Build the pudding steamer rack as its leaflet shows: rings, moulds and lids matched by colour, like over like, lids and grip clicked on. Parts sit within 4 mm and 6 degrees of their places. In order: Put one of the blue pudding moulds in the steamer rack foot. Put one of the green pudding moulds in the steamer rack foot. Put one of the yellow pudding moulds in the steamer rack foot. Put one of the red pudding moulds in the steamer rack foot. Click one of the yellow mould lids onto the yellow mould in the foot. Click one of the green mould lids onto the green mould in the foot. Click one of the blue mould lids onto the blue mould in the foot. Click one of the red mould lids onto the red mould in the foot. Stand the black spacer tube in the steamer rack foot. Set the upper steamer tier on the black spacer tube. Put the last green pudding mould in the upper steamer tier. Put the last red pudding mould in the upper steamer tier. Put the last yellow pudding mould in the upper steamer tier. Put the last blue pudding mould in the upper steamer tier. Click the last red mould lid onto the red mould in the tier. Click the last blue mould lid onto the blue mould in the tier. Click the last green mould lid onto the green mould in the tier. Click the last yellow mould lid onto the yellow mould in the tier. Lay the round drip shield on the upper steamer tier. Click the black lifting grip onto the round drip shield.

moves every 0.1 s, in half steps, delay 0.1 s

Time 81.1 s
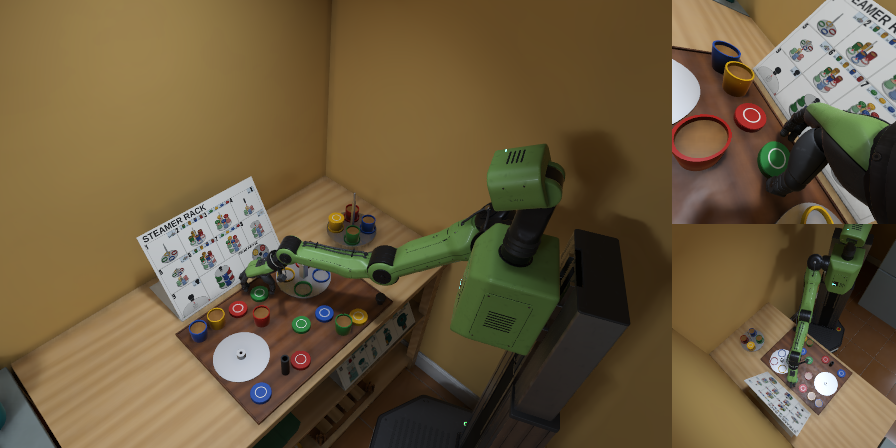C543 R448807499500600500402500520069t515505624i524588625m506589625r490540566e543750480

R500514500
hold
hold
Rt500506500i500495500m500496500
Rt500514500i500488500m500488500
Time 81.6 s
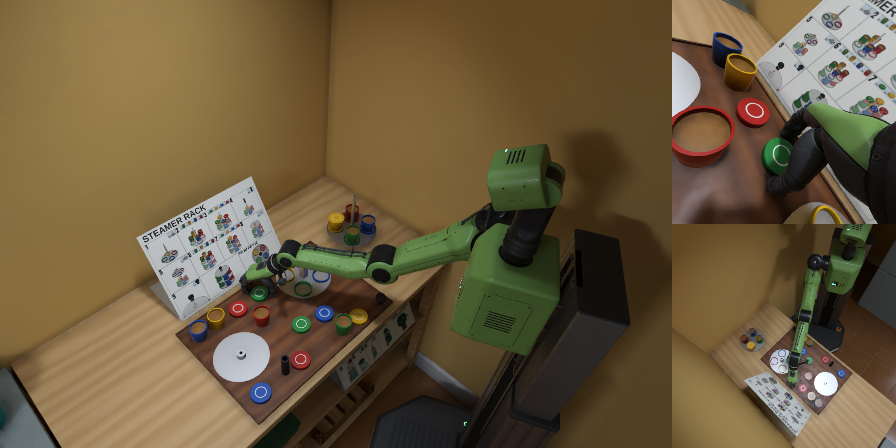C543 R448810500500600500402500520068t515505624i524588625m506589625r490540566e542749480

Ri500488500m500488500
Rt500512500i500488500m500488500
Rt500504500i499499500m500500499
Rt501512499i499497499m500498499r500501498
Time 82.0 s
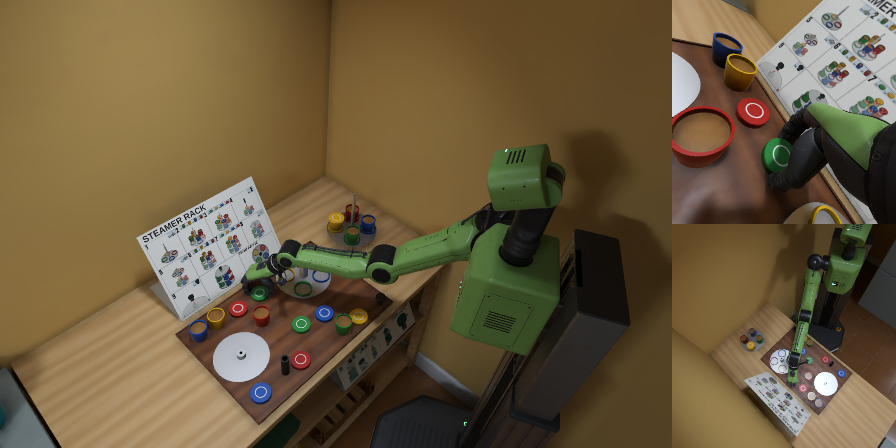C543 R448810500500600500402500520053t515511624i525579626m506580626r490540566e542749480

Rt502519498i498495499m500495498r500500497
Rt502519497i499492499m500493498r500500497
Ri499490499m500491498r500500497
Rr500500497
Rr500500497
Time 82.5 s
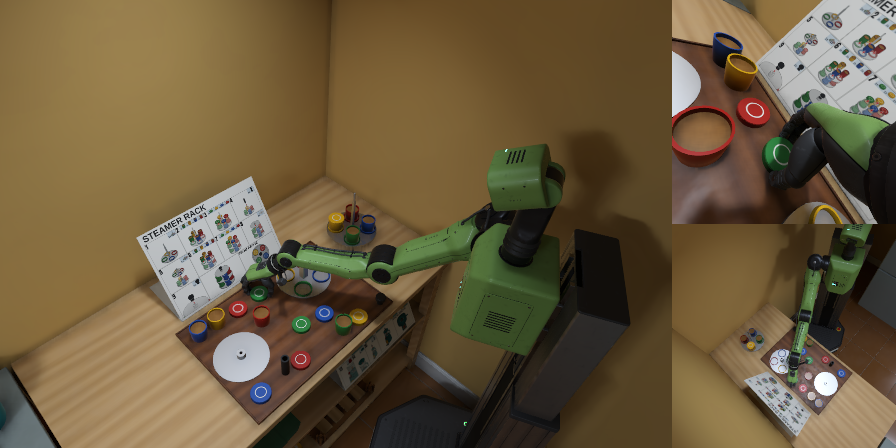C543 R448810500500600500402500520052t515514624i524581625m506581625r490540563e542749480

Rr500500497
hold
R500498500t501518498r500501497
R500488500
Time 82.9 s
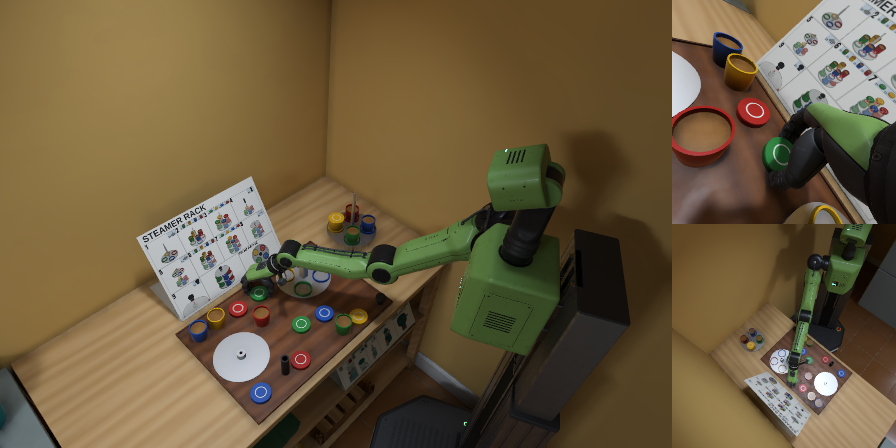C543 R448810500500600500402500520052t515514624i524581625m506581625r490540559e542749480

R500476500
R500460500r500501499
R500446500
R500434500
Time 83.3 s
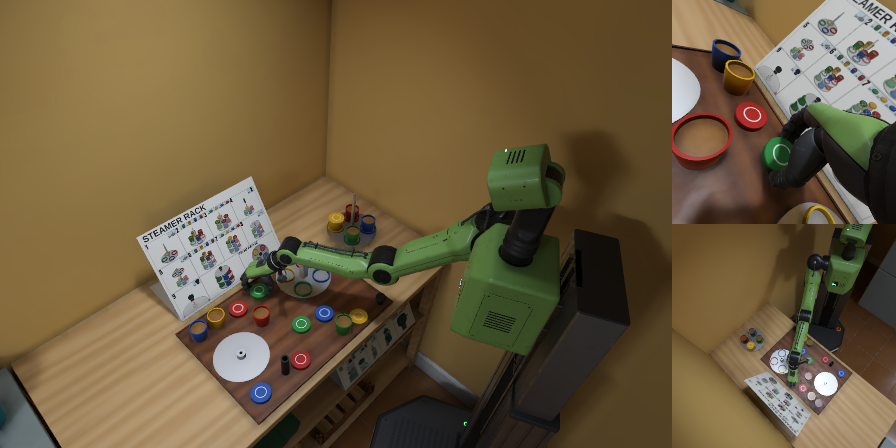C543 R448806500500600500402500520052t515514624i524581625m506581625r490542557e543750480

R500432500500498500500
R500446500
R500462500
R500480500
